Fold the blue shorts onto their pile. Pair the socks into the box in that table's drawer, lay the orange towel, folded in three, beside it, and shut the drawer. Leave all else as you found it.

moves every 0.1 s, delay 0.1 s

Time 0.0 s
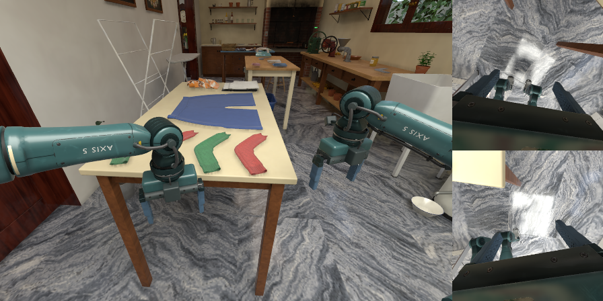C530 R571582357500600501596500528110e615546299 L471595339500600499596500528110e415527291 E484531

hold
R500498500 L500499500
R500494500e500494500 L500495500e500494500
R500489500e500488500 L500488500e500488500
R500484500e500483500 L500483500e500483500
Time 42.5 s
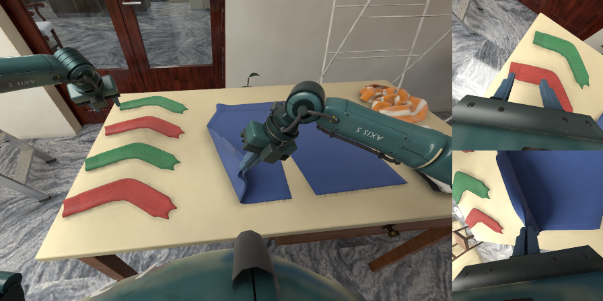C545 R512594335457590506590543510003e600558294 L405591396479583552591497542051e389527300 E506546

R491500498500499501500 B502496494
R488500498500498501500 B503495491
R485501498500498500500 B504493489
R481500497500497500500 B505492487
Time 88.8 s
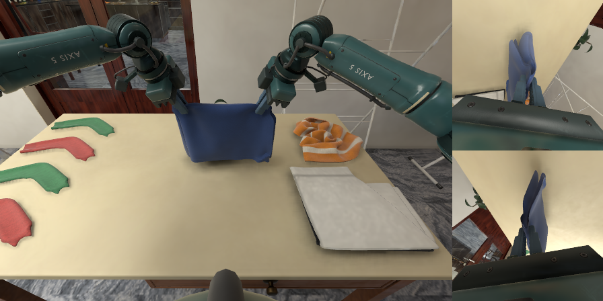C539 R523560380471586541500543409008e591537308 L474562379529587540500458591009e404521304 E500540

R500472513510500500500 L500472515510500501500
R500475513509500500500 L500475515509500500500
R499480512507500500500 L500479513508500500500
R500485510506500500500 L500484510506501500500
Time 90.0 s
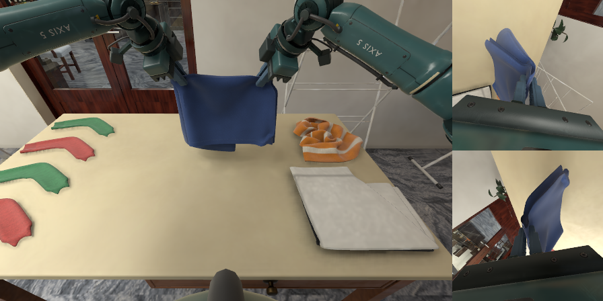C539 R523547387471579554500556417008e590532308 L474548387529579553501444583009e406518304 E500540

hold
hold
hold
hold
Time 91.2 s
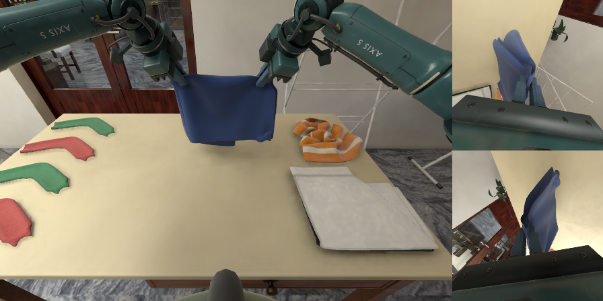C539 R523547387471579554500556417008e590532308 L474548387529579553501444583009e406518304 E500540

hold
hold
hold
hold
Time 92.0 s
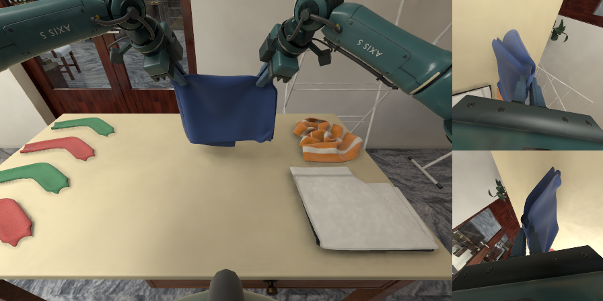C539 R523547387471579554500556417008e590532308 L474548387529579553501444583009e406518304 E500540

hold
hold
hold
hold
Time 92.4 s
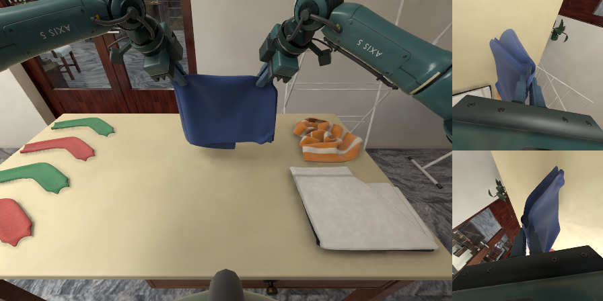C539 R523547387471579554500556417008e590532308 L474548387529579553501444583009e406518304 E500540

hold
hold
hold
hold
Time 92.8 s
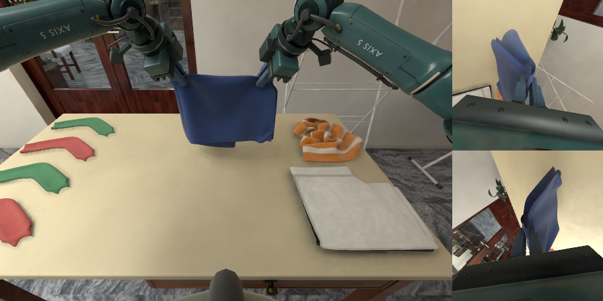C539 R523547387471579554500556417008e590532308 L474548387529579553501444583009e406518304 E500540

hold
hold
hold
hold
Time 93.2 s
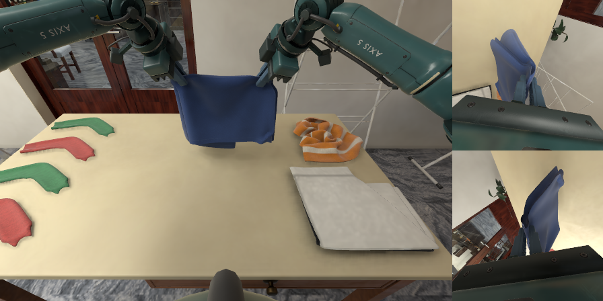C539 R523547387471579554500556417008e590532308 L474548387529579553501444583009e406518304 E500540

hold
hold
hold
hold
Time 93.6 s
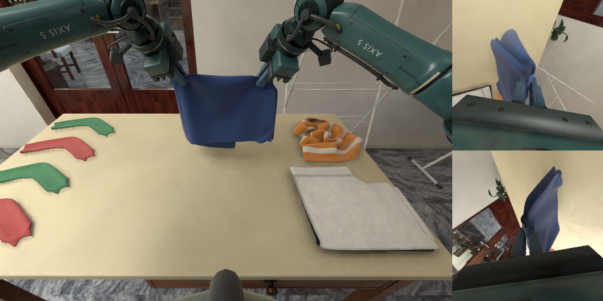C539 R523547387471579554500556417008e590532308 L474548387529579553501444583009e406518304 E500540

hold
hold
hold
hold
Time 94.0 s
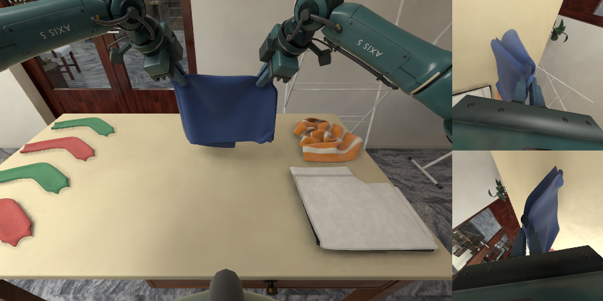C539 R523547387471579554500556417008e590532308 L474548387529579553501444583009e406518304 E500540

hold
hold
hold
hold
B499498500
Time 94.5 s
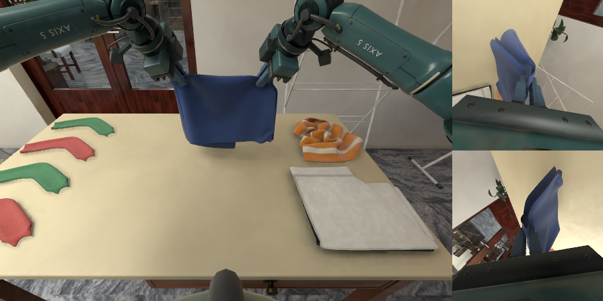C539 R523547387471579554500556417008e590532308 L474548387529579553501444583009e406518304 E500540

B498495500
B496491500
B495488500
B493484500
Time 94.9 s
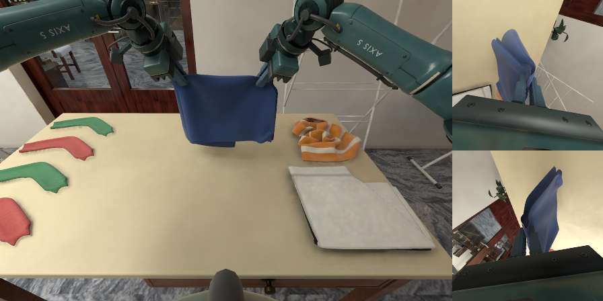C539 R523547386471579554500556417008e590532308 L474548387529579553501444583009e407518303 E500540

R500499500 B492480500
B490477500
B489474501
B487472501
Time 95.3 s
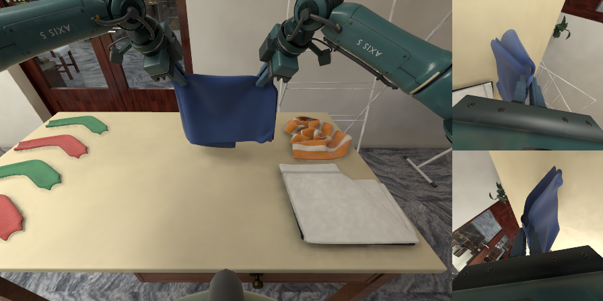C539 R523547387471579554500556417008e591532307 L474548387529579553501444583009e407518303 E500540

B486469501
B485467500
B485464500
B484463501
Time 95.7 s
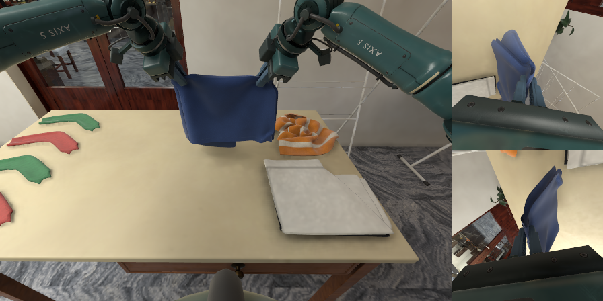C539 R523547387471579554500556417008e591532307 L474548387529579553501444583009e408518303 E500540

B484462501
B483462501
B483461500
B483460501
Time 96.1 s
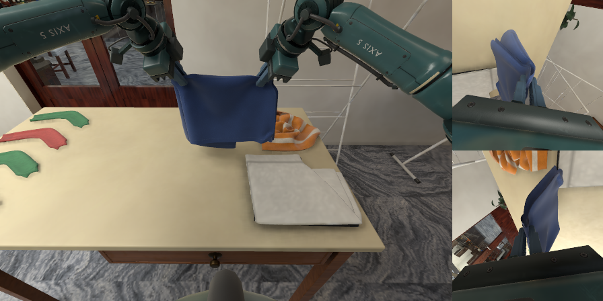C539 R523547387471579554500556417008e592532307 L474548387529579553500444583009e408518303 E500540

B483461501
B483461501
B483462500
B484463500
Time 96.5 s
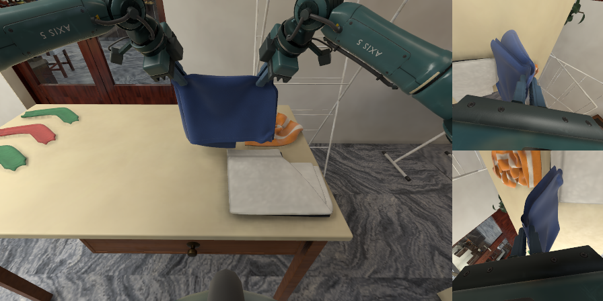C539 R523547387471579554500556417008e592532307 L474548387529579553500444583009e408518303 E500540

B485466501
B486467501
B487469501
B488472500
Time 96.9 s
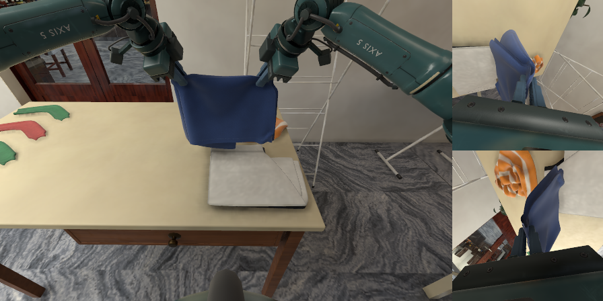C539 R523547387471579554500556417008e591532307 L474548387529579553501444583009e408518303 E500540

B489475500
B490478500
B492482501
B493485500
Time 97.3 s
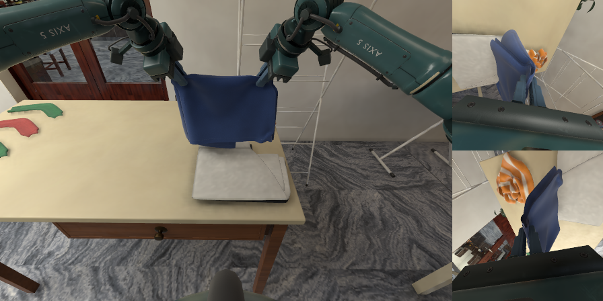C539 R523547387471579554500556417008e590532308 L474548387529579553501444583009e407518304 E500540

B495489500
B497492500
hold
hold
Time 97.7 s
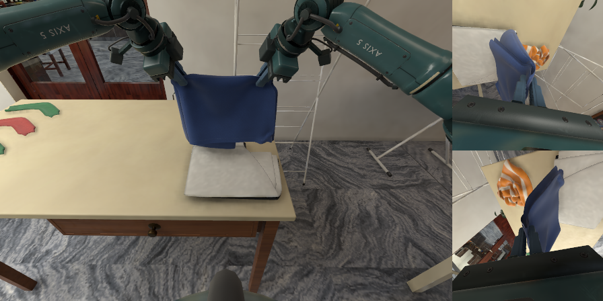C539 R523547387471579554500556417008e589532308 L474548387529579553501444583009e406518304 E500540

hold
hold
hold
hold
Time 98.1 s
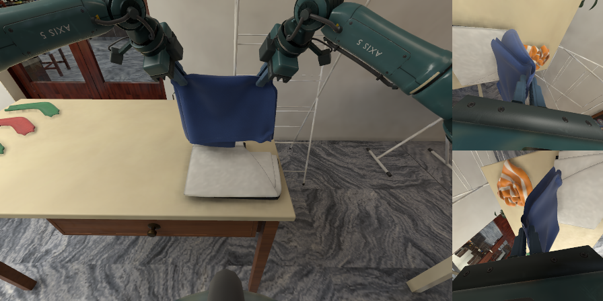C539 R523547387471579554500556417008e590532308 L474548387529579553501444583009e406518304 E500540

hold
hold
hold
hold
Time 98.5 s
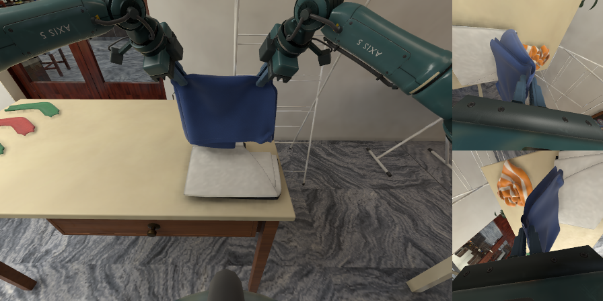C539 R523547387471579554500556417008e590532308 L474548387529579553501444583009e406518304 E500540

R500500500
R500500503501500500500 L500500503501500500500
R501500507502500500500 L501500507502500500500
R502501512504500500500 L502501512504500500500
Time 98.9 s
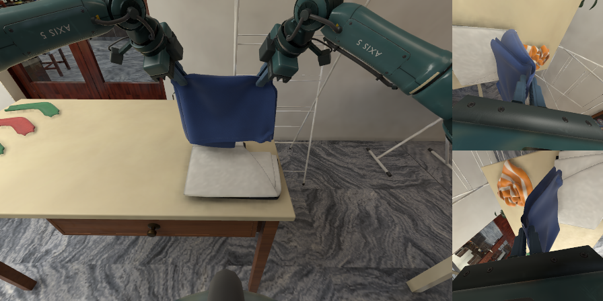C539 R523547388471579554500557418008e589532308 L474548388529579554500443582009e407518304 E500540

R502502516505500501500 L502501516505501500500
R502502520506500501500 L502501520506501499500
R503501523506500501500 L502501523507500499500
R503502524507500500500 L502501525508500499500
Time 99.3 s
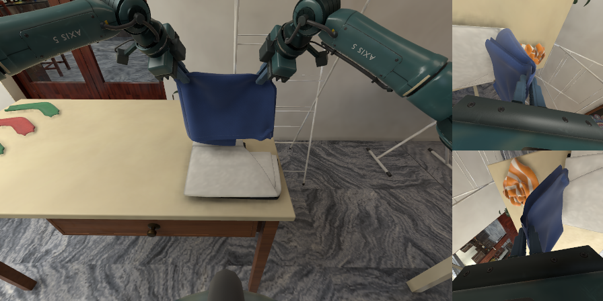C539 R524547395470574560500563422008e587534309 L475549395531575559501438578009e410520307 E500540

R503502524507500500500 L503501525508501500500
R503502521507500501500 L503500522507501500500
R503500518506500501500 L502500518506500499500
R502500513504500500500 L501500513504500499500
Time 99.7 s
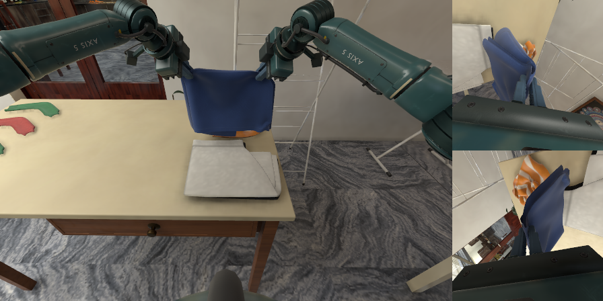C539 R526548404469568566499569428008e584535310 L476550405531569566501431572009e414523309 E500540

R501500509503500500500 L501500509503500500500
L501500505502500500500
R501500502
hold
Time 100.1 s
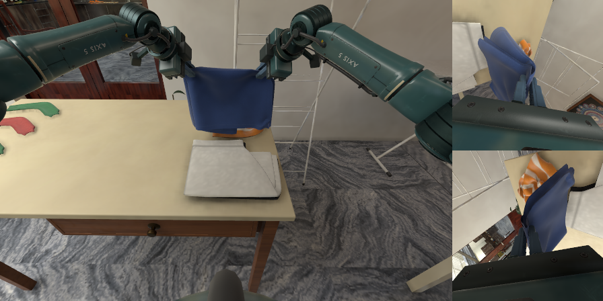C539 R526549408469566568499572430008e583535311 L477550408532566568500428570009e416523310 E500540

hold
R500499499
hold
hold
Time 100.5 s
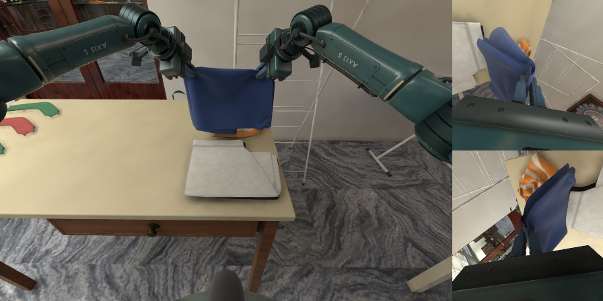C539 R526548408469566568499572430008e583535311 L477550408532566568500428570009e416523310 E500540

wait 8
R500502498 L500501497
R500504495 L500504494
R500507491 L500507492
R500509489 L500510489
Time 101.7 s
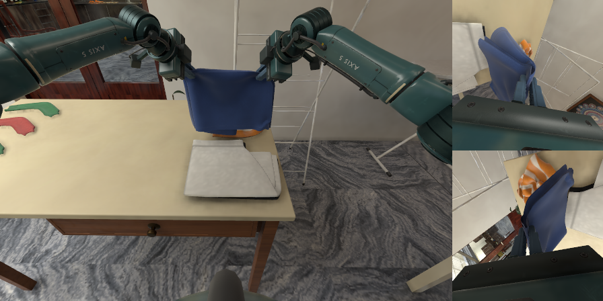C539 R526550406469566568499572430008e585537310 L477552406532566568500428570009e414524309 E500540

R500512486 L500512486
R500514484 L500514484
R500515483 L501515483
R500515482501499500500 L501516483
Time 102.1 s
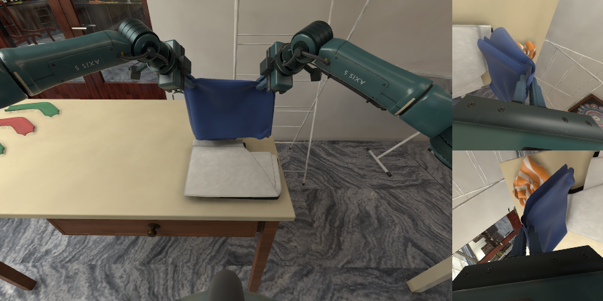C539 R526556400470566569499572430008e591540307 L477558400532566568500428569009e408526307 E500540

R499516482 L500516483
R500515483 L500516483
R500516482 L500516483501501500500
R500515482501500500500 L500516483
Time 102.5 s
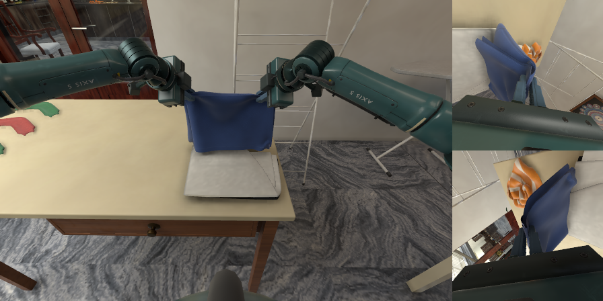C539 R526562393469566569500572431008e596543305 L477564394532566568500428569009e404527305 E500540

R500515483 L500515483e490502494
R500515483 L500516483
R500516483 L500515483501500500500
R500516483 L500516483
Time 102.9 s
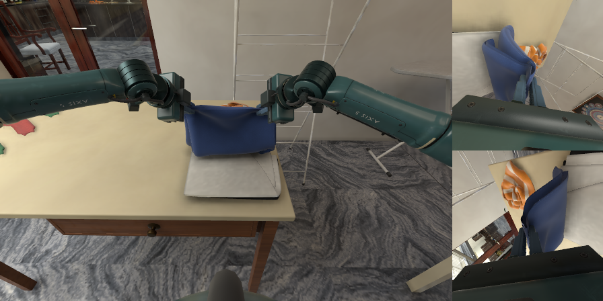C539 R526570385469565569500573432008e601548301 L477572385532565569501427569009e399530302 E500540

R500516483 L500516483
R500516483501500500500 L500516484
R500516483 L500516484501500500500
R499516483501500501500 L500517484
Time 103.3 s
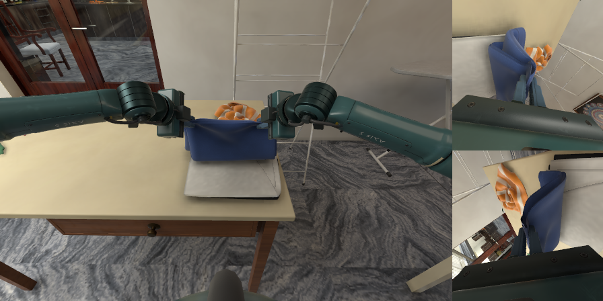C539 R526577378469564570500574432008e605552297 L477578378532565569501427568009e395534300 E500540

R500516484 L500517483
R500516484501499500500 L500516484501500500500
R500516483 L499517484
R500516483501500500500 L500517484
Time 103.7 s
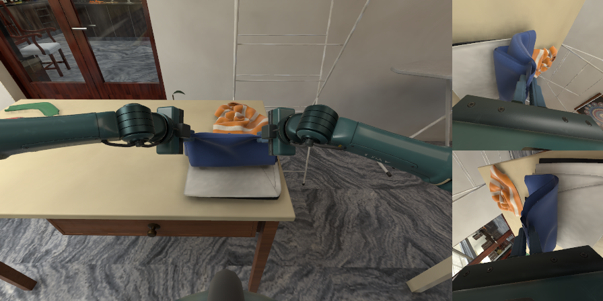C539 R526584371468563570500574433008e608556294 L476585371532564570501426567009e393538298 E500540

R500517484 L500517484501500500500
R500517484 L500516484
R500517484501499500500 L500517484501501500500e495508495
R500517484 L500518484
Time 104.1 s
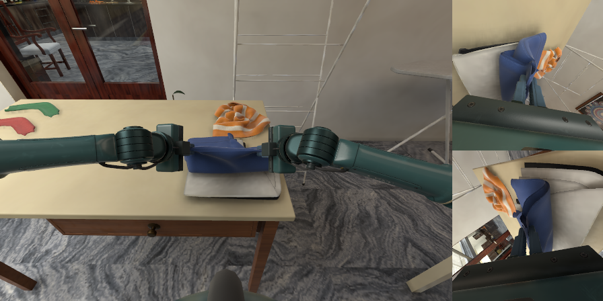C539 R526590365468563571500575434008e609559291 L476592365532563571501425566009e391542296 E500540

R500517485 L500517485
R499517485 L500517486
R500515487 L500515487
R500512490 L500513489
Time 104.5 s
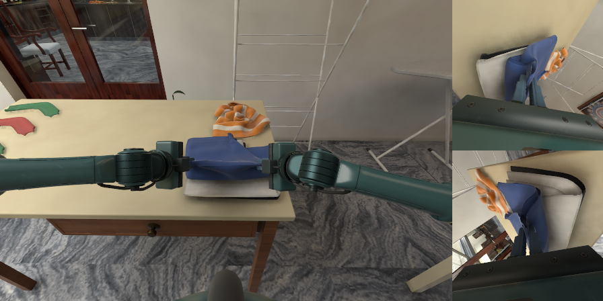C539 R526598358468562571500575434008e612564287 L476600358533563571501425566009e389547294 E500540

R500510492 L500510492
R500507494e501501498 L499507495
R500504497e501499499 L500504497
Re500499500
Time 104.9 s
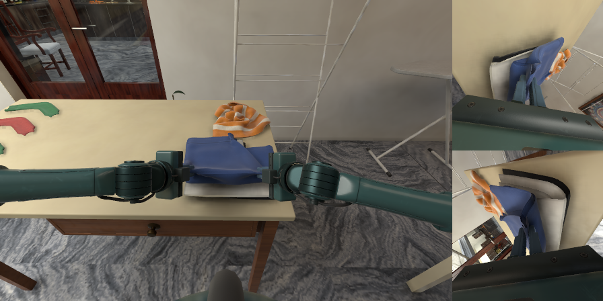C539 R526601356468562571500575434008e612565286 L476603356533563570501425566009e389549293 E500540

hold
hold
hold
R501501498500500501500 L501501498
R502502495 L502503496500500499500
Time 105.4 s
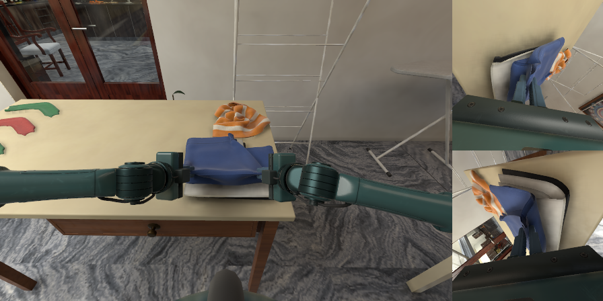C539 R526602355468562571500575434008e612565285 L476603355533563570501425566009e389550293 E500540

R504504491500499501500 L503505492500501498500
R504505489499499501500 L504506490
R505506488499499501500 L504506489500501499500
R505506489499499501500 L505506489499502499500
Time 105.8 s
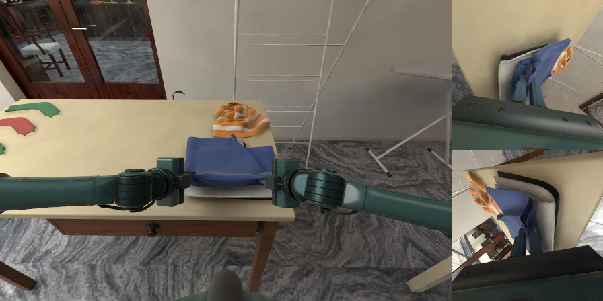C539 R527604351466563570499574433008e615565282 L478606351535562570500425566009e389552292 E500540

R504505491500499501500 L504505491
R503504493500499501500 L503504494500501499500
L502503497
hold
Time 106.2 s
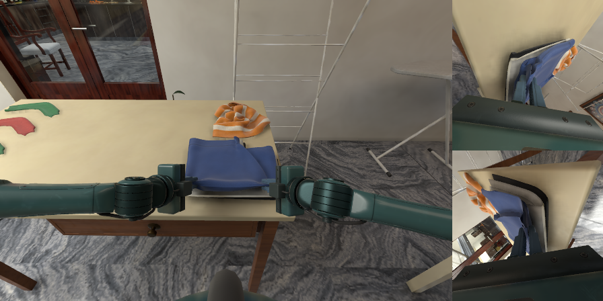C539 R529606348464562569499574433008e617565279 L479607349537562569500426567009e388554291 E500540

hold
R500499500500500500506 L500499500499500500510
R500498500500500500520 L500498500500500500519
R500497500 L500498500
R500497500 L500498500500500500500
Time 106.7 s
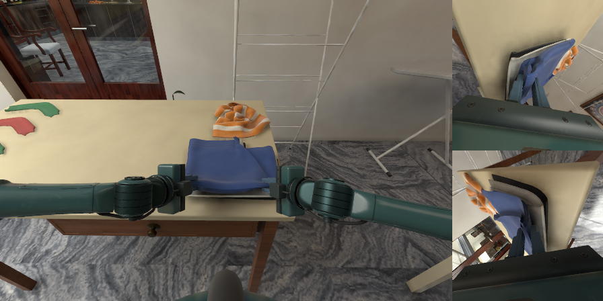C539 R528605348464563569499574433023e617565279 L479607349537562569500426567027e388553291 E500540

R501497499499500500500 L500497499498500500500
R501497497497499501500 L499497497497501500500
R502497494496499501500 L499498494497501499500
R503498491497499501500 L498499490496501499500e495493497
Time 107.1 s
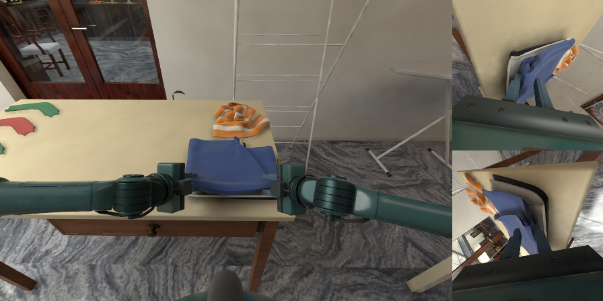C539 R529604347464564568499573431028e617564279 L479606348537564567501427569028e388552291 E500540

R505499485497499501500 L495499484496501499500e491492493
R507499478496499502500 L493499479496501499500
R508498477495499501500 L492498477496501499500
R508497480495499501506 L491498480495501499506
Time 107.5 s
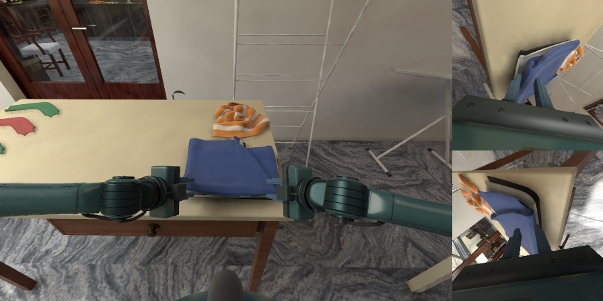C539 R531603341461566564499569428028e621561275 L477605342540567563500431573028e385549288 E500540

R509495486494500500500 L490495486494500500500
R509492490492500499512 L491492490492500501509
R509488493491501498500 L491488493491499502500
R509485494491501498506 L491485494490499502507
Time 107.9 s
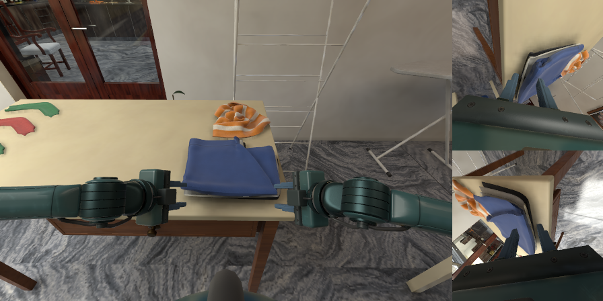C539 R535601334461573556499561421040e625556272 L473602335540573555501439579039e380544283 E500540

R510481496491501498500 L491481495491499502500
R510479497490501498504 L490478496491498502504
R509479498491501498500e500492503 L491479497492498502500e498481497
R507481498493501498500e502486503 L493481499493499501500
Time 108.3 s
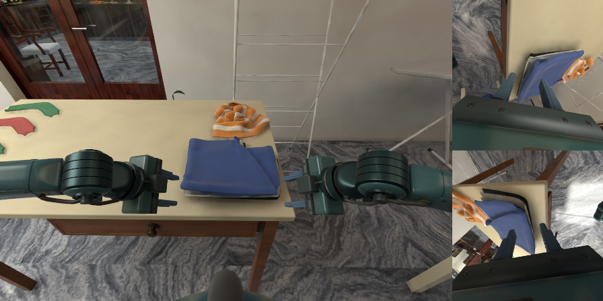C539 R539592332464581546499549413050e626550272 L468594333536581546501451587050e378536282 E500540

R505486499495501499500 L495485500495500501500
R504489500497501499500 L496490500496500501500
R502495500 L498495500
R501498500499500500503
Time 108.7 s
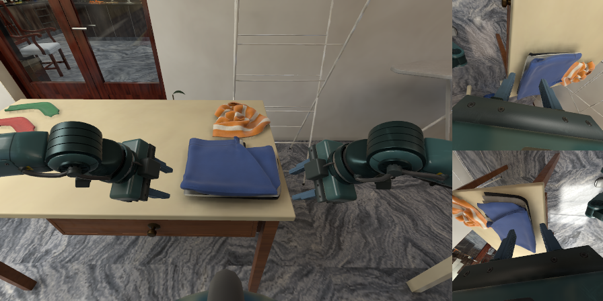C539 R541586331466585541499544410050e626546273 L466588332534585540501457590050e378533281 E500540

R500500500 L500500500
hold
hold
hold
L504501505499499500496
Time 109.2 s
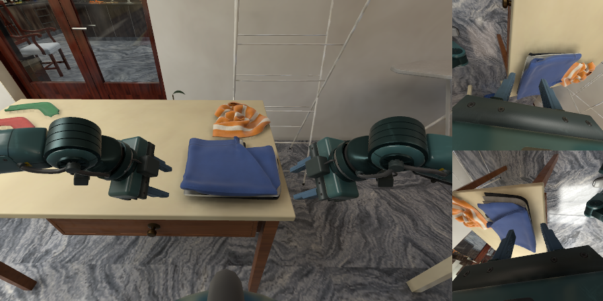C539 R541586331466585541499543410053e626546273 L466588332534585540501457590050e378533281 E500540

L508501512499499501486
L511503519498499502500
L513506522497499502485
L512508521498499502500
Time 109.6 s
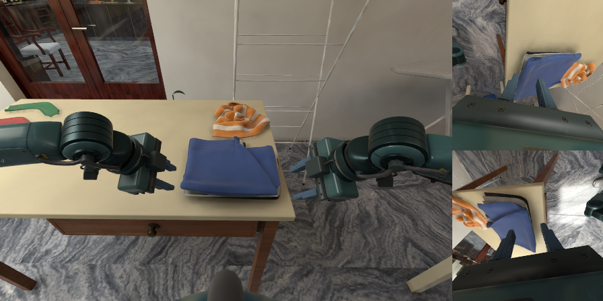C539 R541586331466585541499543410053e626546273 L469589337533586539501459591036e382533286 E500540

L510510518498499502489
L507516515
L506520513500500500495
L503519509e508506507
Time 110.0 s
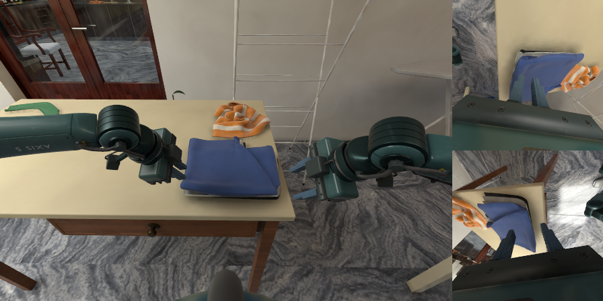C539 R541586331466585541499543410053e626546273 L474595345530588536501462592012e390535295 E500540

L501516506
L501508503
hold
L500500500
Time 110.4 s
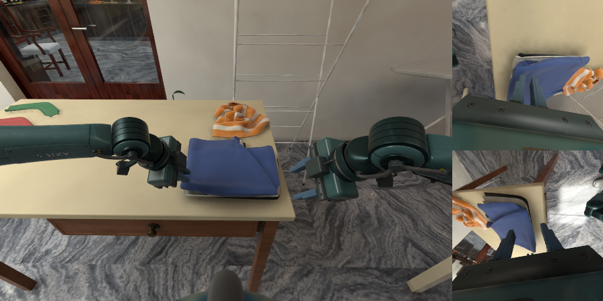C539 R541586331466585541499543410053e626546273 L475600348530588537501461592012e391536296 E500540

hold
hold
L500502500
L500505500
L500506499
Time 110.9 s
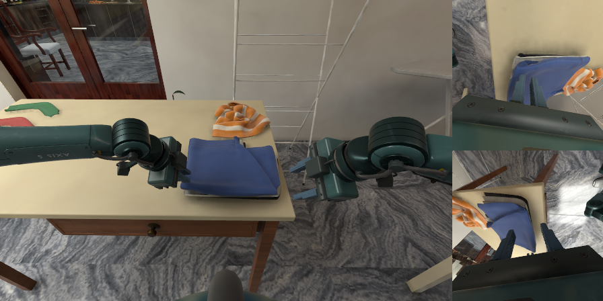C539 R541586331466585541499543410053e626546273 L475601348530588537501461592012e391537296 E500540

L500506499
L500505500
L500506500
L500506500
